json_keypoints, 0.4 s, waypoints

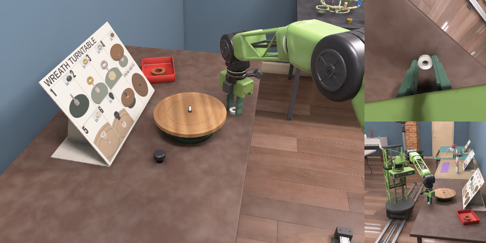R 1134 -146 3, -1 0 -100, -99 -13 1, 31. Base. Camera 339 464 702, 71 -37 -60, -48 -88 -3
{"arm": {"points": [1134.6, -146.1, 122.5, 1158.7, -143.1, 2.3, 1108.4, -149.6, 2.8]}, "base": [0.0, 0.0, 0.000]}

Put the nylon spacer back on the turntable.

{"arm": {"points": [1134.9, -146.2, 158.5, 1143.7, -145.1, 38.4, 1123.8, -147.6, 38.6]}, "base": [0.1, -0.1, 0.000]}
